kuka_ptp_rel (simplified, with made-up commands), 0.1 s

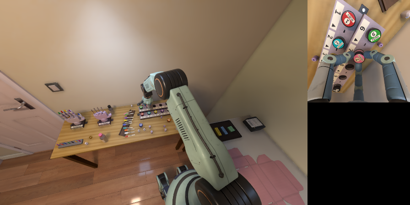R joints -6 55 75 -5 34 16, 611 66 761, 14 -1 -99, 99 -10 14, 24, tips 0 -20 146, 18 11 146, -17 9 146. Torso joints 262. Base. Camera 46 187 1506, 61 -19 -77, -30 -95 0

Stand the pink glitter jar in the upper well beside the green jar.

PTP_REL {A1 0.06, A2 1.18, A3 -2.39, A4 0.31, A5 2.65, A6 -0.39}
GRIP(9.7)
